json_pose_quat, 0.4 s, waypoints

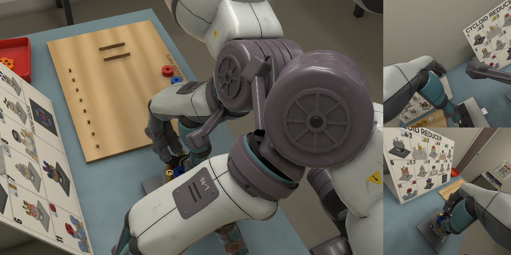R 647 55 957, 0 0 -100, 36 -93 0, 28, tips 21 34 153, 34 82 155, 9 82 154. L 735 277 1046, 0 0 -100, -100 0 0, 119, tips 22 14 152, 30 -130 154, 6 -130 154. Camera 824 529 1538, -27 -65 -72, -93 37 1
{"right": {"position": [0.647, 0.055, 0.957], "rotation": [0.002, -0.983, -0.182, 0.001], "gripper": 0.028, "thumb": [0.021, 0.034, 0.153], "index": [0.034, 0.082, 0.155], "middle": [0.009, 0.082, 0.154]}, "left": {"position": [0.735, 0.277, 1.046], "rotation": [0.001, 0.707, -0.707, 0.000], "gripper": 0.119, "thumb": [0.022, 0.014, 0.152], "index": [0.030, -0.130, 0.154], "middle": [0.006, -0.130, 0.154]}}

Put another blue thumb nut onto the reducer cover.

{"right": {"position": [0.622, 0.002, 0.964], "rotation": [0.003, -0.845, -0.535, 0.004], "gripper": 0.029, "thumb": [0.021, 0.033, 0.154]}, "left": {"position": [0.734, 0.276, 1.047], "rotation": [0.000, 0.707, -0.707, 0.000]}}
